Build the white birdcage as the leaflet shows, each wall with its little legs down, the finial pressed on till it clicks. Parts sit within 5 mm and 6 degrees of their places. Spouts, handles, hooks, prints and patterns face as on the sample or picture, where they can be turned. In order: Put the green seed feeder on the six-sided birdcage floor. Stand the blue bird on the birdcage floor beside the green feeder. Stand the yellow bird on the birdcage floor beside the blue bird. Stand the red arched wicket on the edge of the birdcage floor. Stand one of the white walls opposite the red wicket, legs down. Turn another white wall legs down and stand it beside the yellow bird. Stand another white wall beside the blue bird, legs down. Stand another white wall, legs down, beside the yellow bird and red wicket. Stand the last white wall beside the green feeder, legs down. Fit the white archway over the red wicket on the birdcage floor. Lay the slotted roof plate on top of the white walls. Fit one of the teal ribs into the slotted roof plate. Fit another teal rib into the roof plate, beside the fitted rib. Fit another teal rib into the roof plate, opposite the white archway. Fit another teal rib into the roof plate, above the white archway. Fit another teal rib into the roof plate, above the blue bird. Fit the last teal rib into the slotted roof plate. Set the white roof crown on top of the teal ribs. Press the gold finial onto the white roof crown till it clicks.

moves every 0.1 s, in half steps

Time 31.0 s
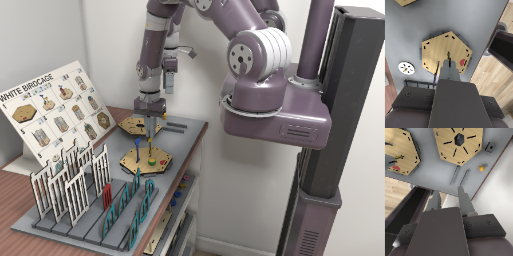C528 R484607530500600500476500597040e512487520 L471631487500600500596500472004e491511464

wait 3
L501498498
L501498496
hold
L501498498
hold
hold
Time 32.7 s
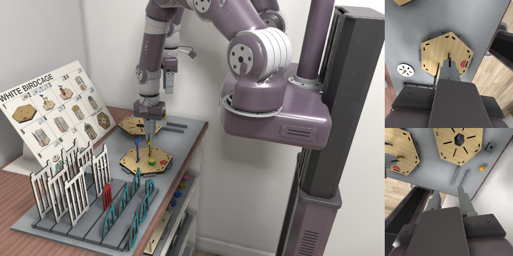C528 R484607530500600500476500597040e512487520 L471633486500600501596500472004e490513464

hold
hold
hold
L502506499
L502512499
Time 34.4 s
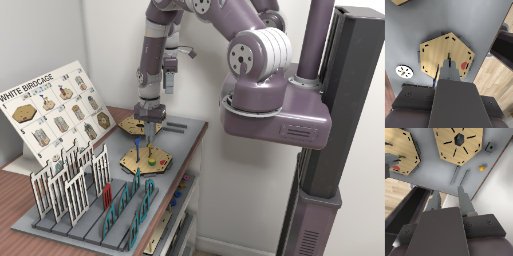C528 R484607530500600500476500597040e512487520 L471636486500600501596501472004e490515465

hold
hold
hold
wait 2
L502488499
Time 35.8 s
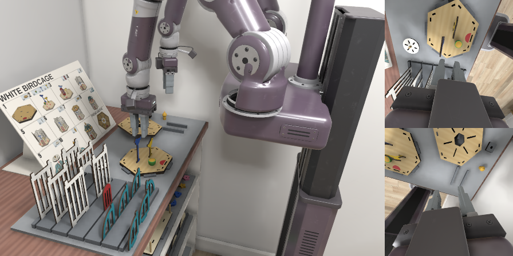C528 R484607530500600500476500597040e512487520 L464620465500600501596500472021e487500450

L473504402
L473504402
L473504402
L471504402
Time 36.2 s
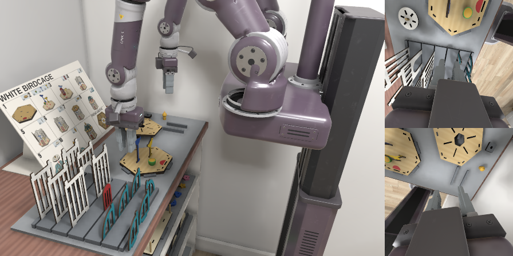C528 R484607530500600500476500597040e512487520 L457621444500600501596500472021e480499437

L471504402
L471504402
L472506406
L478516419
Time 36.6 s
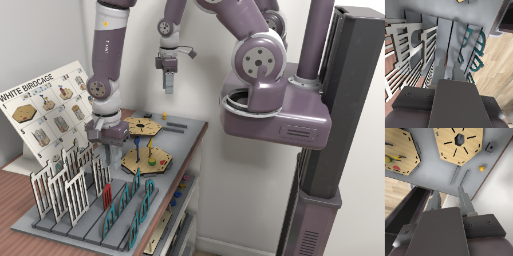C528 R484607530500600500476500597040e512487520 L451623424500600501596500472021e474500422

L482524436
L490526463
L499522488
L502512499
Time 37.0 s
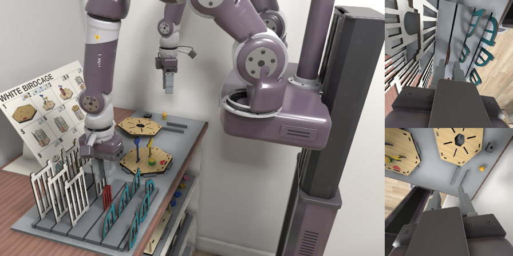C528 R484607530500600500476500597040e512487520 L449628417500600500596500472021e471505416

L502504501
hold
hold
L502506499
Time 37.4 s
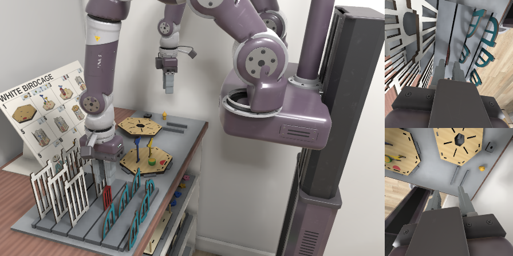C528 R484607530500600500476500597040e512487520 L449629418500600500596500472021e471505416

L500514500
L498522501
L501528502
L502524501
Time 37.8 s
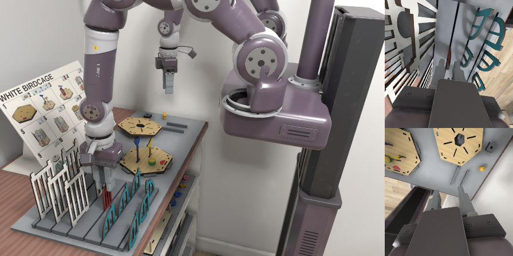C528 R484607530500600500476500597040e512487520 L449634418500600500596500472021e469510416

L502516499
L502506499
hold
L502498499
L502498499501502502480
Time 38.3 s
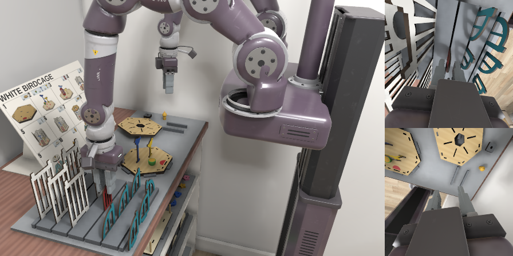C528 R484607530500600500476500597040e512487520 L449636418500600500596500472021e468512416

hold
hold
hold
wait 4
L502498501
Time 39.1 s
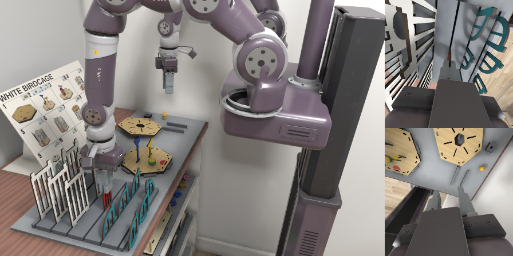C528 R484607530500600500476500597040e512487520 L449636418499600500596501472003e468512416

hold
hold
hold
L502488499
L502472499
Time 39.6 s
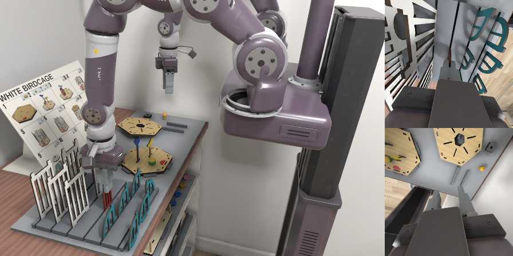C528 R484607530500600500476500597040e512487520 L449635418499600500596501472003e468511416

L502448499
L502430501
L509420510
L517420522
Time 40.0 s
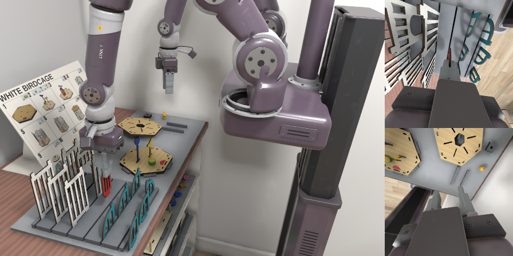C528 R484607530500600500476500597040e512487520 L449621419498600500596502472003e474499416

L529434546499498498500
L543452567
L554474581499500498500
L558490588
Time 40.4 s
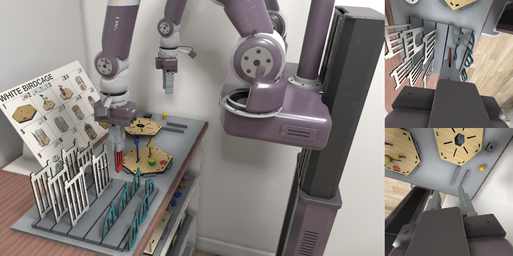C528 R484607530500600500476500597040e512487520 L457610432499600499596501472003e484489425

L560496589
L562498589
L560498589
L560500589
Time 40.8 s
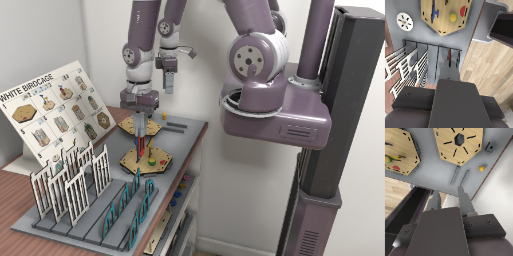C528 R484607530500600500476500597040e512487520 L470610452499600499596501472003e491488439

L561504587
L559510585
L549532573
L540554555
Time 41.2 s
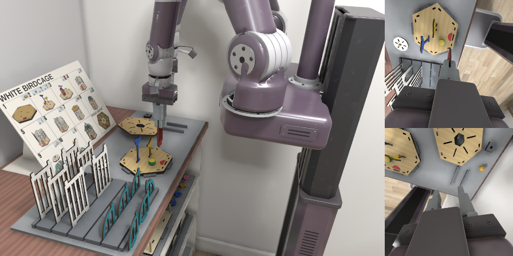C528 R484607530500600500476500597040e512487520 L481613470499600499596500472003e499491452

L526566532
L513566515
L505550505
L504532499
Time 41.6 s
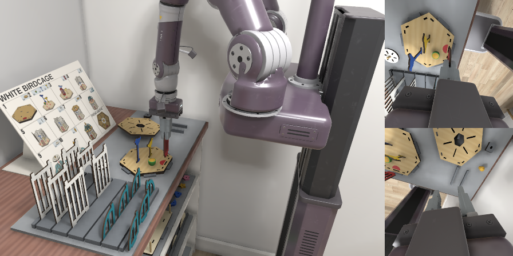C528 R484607530500600500476500597040e512487520 L485627475500600500596500472003e497503460

L503520497
L503514497
L501508498
hold
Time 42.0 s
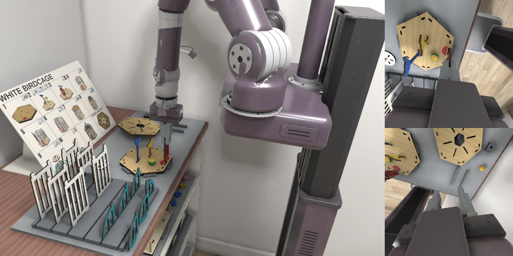C528 R484607530500600500476500597040e512487520 L485630475500600500596500472003e496506461

hold
hold
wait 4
L501504498
L501508496
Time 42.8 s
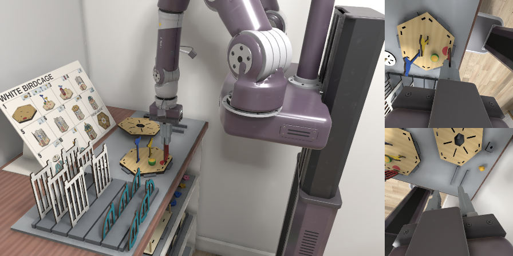C528 R484607530500600500476500597040e512487520 L485631475500600500596500472003e496506461

L499510498
L499508498
L501506498
L501506498
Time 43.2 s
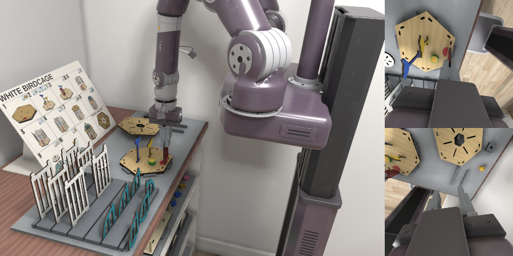C528 R484607530500600500476500597040e512487520 L484633475500600500596500472003e495508462

L501506498
L501504498
hold
L501502498
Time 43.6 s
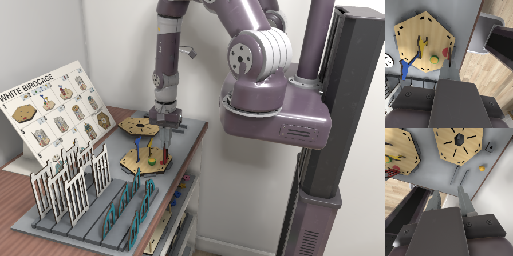C528 R484607530500600500476500597040e512487520 L484634475500600500596500472003e495509462

hold
hold
L501506498
L503512497
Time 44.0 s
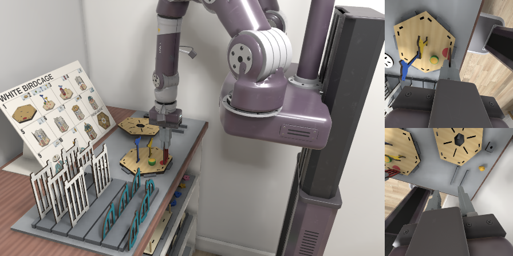C528 R484607530500600500476500597040e512487520 L484634475500600500596500472003e495510462

L503516497
L501514498
L501514498
L501512498500500500500
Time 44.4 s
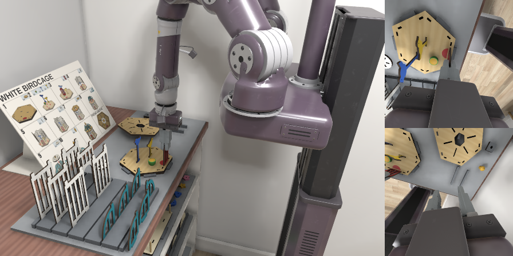C528 R484607530500600500476500597040e512487520 L484636475500600501596501472003e494511463

L501508498
L501502498
hold
hold
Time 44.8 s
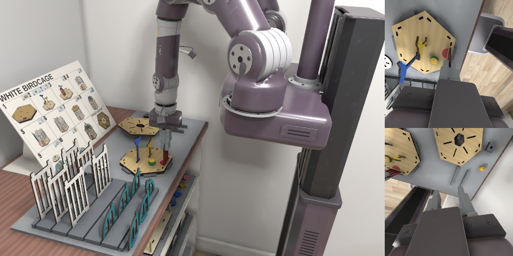C528 R484607530500600500476500597040e512487520 L484636475500600500596500472003e494511463

L504500499
hold
L501500498500500500517
hold
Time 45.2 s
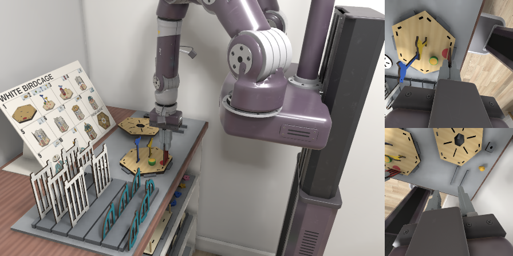C528 R484607530500600500476500597040e512487520 L484636475500600500596501472019e494511463

L502500499
hold
hold
hold
L501486498
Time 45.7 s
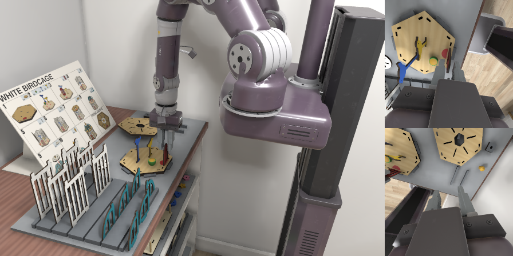C528 R484607530500600500476500597040e512487520 L485636475500600500596500472020e495511463

L501470498
L499448498
L496428495
L486420485
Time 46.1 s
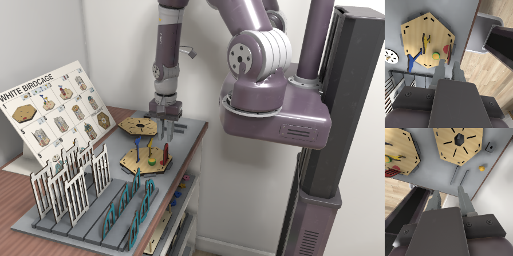C528 R484607530500600500476500597040e512487520 L484625474499600501596501472020e497501459

L470424475
L448444456
L431464440499500498500
L421480433
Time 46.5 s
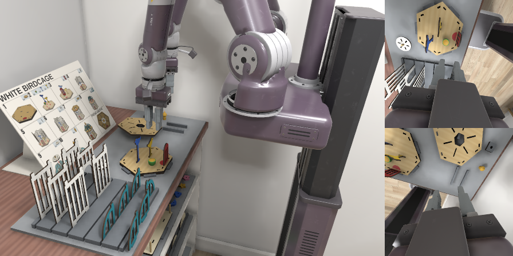C528 R484607530500600500476500597040e512487520 L474613466500600501596500472020e494491448

L418490429
L418492427
L418492427498500499500
L418494429
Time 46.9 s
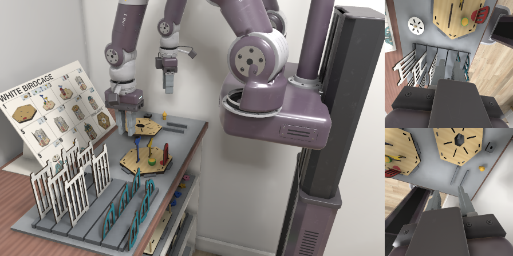C528 R484607530500600500476500597040e512487520 L456611450502600501596499472020e484492436

L416494430
L418496427
L418494427
L418494429498498501500
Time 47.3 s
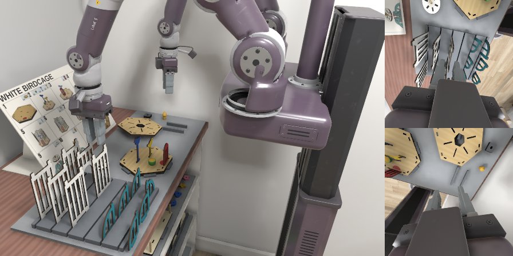C528 R484607530500600500476500597040e512487520 L437609435502600500596498472020e476496425

L418494429
L416494430498500501500
L419496431
L428504437
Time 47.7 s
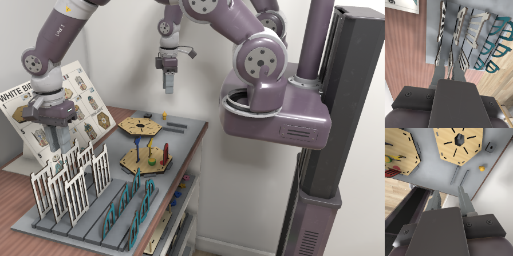C528 R484607530500600500476500597040e512487520 L419608420503600500596497473020e468504416

L442514448
L465522470
L489524489
L501514498500500500500
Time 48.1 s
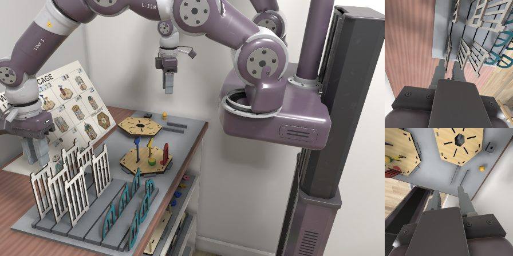C528 R484607530500600500476500597040e512486520 L411613413503600499596497473020e463512412

L502504499
hold
L502498499
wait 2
L502498501
hold
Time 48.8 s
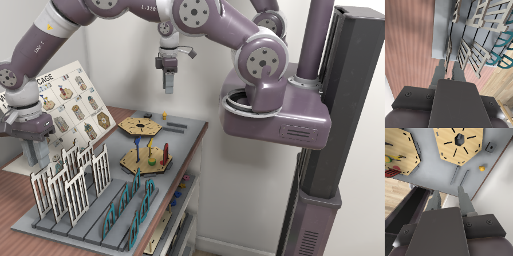C528 R484607530500600500476500597040e512487520 L411613413503600500596497473020e463513412

L502498501
hold
hold
L502508499499500502500
L502520499
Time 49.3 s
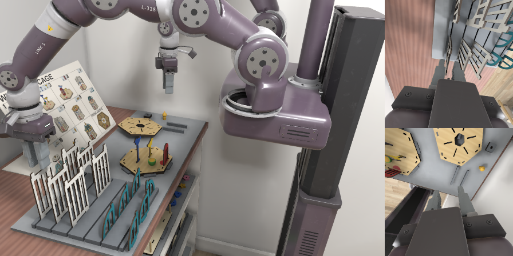C528 R484607530500600500476500597040e512487520 L411615413502600499596498473020e463513412

L502532499
L502536499
L504534499
L504524499
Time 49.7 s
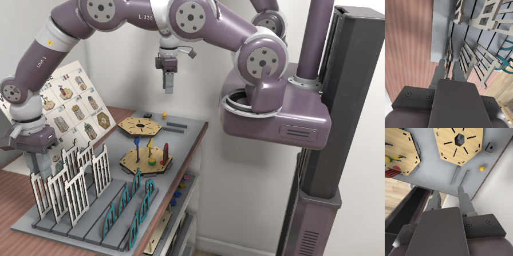C528 R484607530500600500476500597040e512487520 L411623413502600499596498473020e461519412

L504512499
hold
L502498501
L502498501498500501480
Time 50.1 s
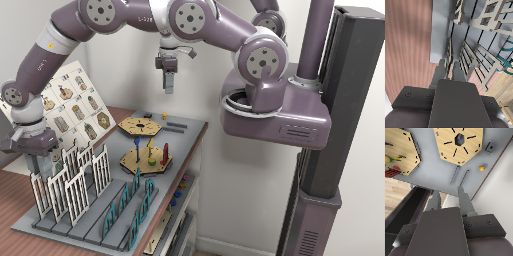C528 R484607530500600500476500597040e512486520 L411624413502600499596498473020e461520412

hold
hold
hold
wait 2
L502486499
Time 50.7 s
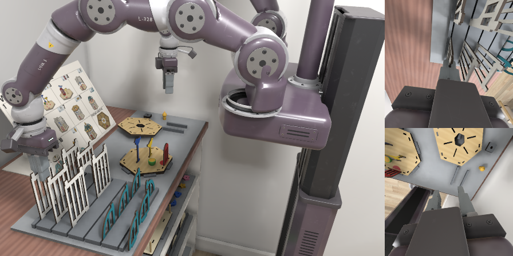C528 R484607530500600500476500597040e512487520 L411624413502600498596498473004e461520413

L502470499
L502446499501500502500
L500426500501500504500
L500416500502500506500
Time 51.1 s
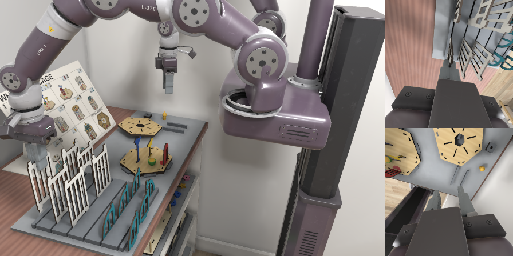C528 R484607530500600500476500597040e512486520 L410613413500600499596500473004e464512412

L500412500500500506500
L501410502500500506500
L504410505500500506500
L509414516
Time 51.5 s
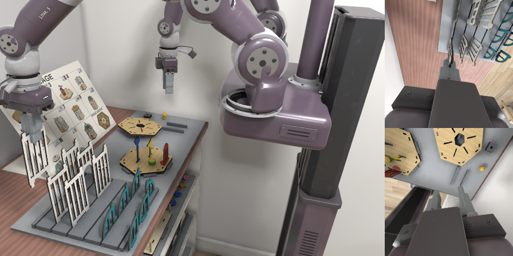C528 R484607530500600500476500597040e512487520 L410594413494600499596505473004e471498412

L515422533501500504500
L531444560
L543466581
L548484592501500498500
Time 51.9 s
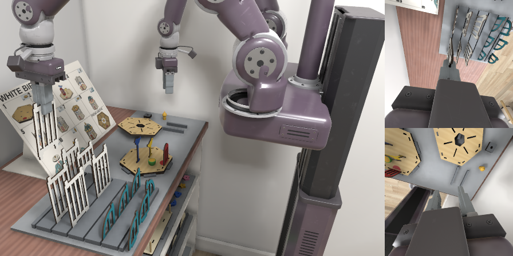C528 R484607530500600500476500597040e512487520 L416581425492600499596507473004e479488418

L551496594
L551500596501500496500
L551500596
L551500596503500495500
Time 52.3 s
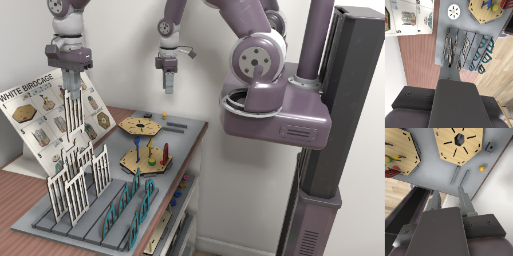C528 R484607530500600500476500597040e512487520 L427581446494600499596505473004e485485428

L551502596
L551502594
L553502595503500497500
L553508593503500495500
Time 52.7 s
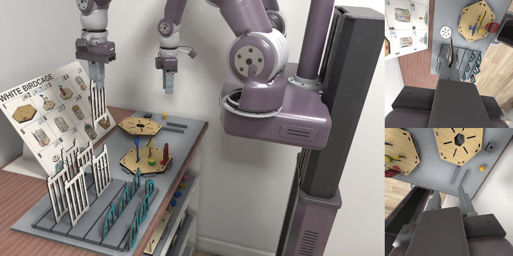C528 R484607530500600500476500597040e512487520 L438581467496600500596504473004e489485438

L550516590
L539536574501500498500
L530554554501500498500
L519568530501500498500
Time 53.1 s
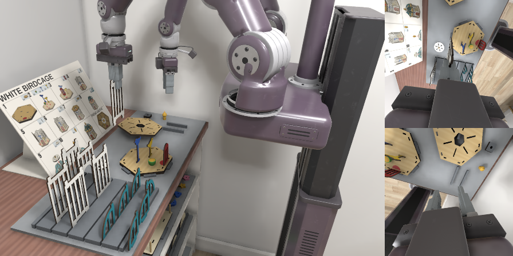C528 R484607530500600500476500597040e512487520 L446589484498600500596501473004e490491448

L510576512
L505580503
L504580499500500500500
L502576499
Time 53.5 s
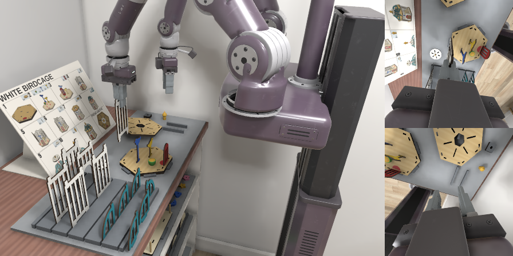C528 R484607530500600500476500597040e512487520 L447606486500600500596500473004e486501453

L503568497
L509548495
L513528494
L517514493
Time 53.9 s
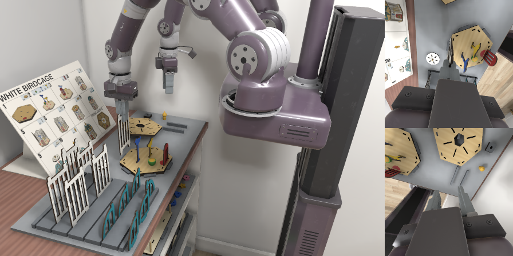C528 R484607530500600500476500597040e512487520 L449617486499600500596501473004e484508456

L517508493
hold
L503500497499500498500
hold
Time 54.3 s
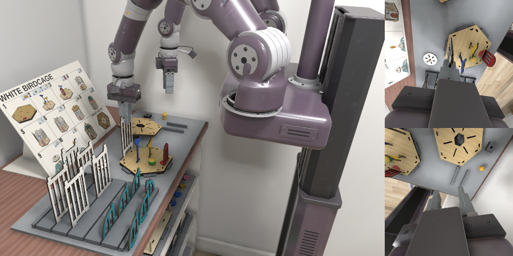C528 R484607530500600500476500597040e512487520 L451618485500600500596500473004e484508456

hold
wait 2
L501498498
L501498496
hold
